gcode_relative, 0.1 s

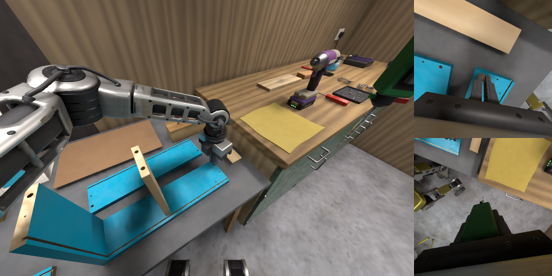R 359 -332 383, 0 0 -100, 91 -42 0, 42. L 433 -26 43, 0 -1 -100, -75 -66 1, 6. Base. Head 0 44. Camera 122 0 461, 72 0 -70, 0 -100 0

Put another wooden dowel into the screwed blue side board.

T1 G91 G1 X0.0 Y0.0 Z0.0 A0.0 B0.0 C0.0 S31.5
T2 G91 G1 X0.2 Y-0.2 Z-2.0 A0.0 B0.0 C0.0 S0.0
